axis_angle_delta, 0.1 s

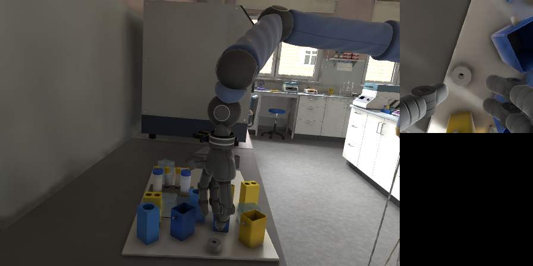R 831 154 103, 0 0 -100, 27 -96 0, 43, tips 0 -34 176, 15 32 178, -15 32 177. Base. Camera 922 786 463, -6 -97 -24, -100 4 7

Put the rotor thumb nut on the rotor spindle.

position: 0.0 0.9 -2.3; rotation: 0.27 -0.60 0.75 0.6; gripper: 4.3; thumb: 0.0 0.0 0.0; index: 0.0 0.0 0.0
base: 0.0 0.0 0.0
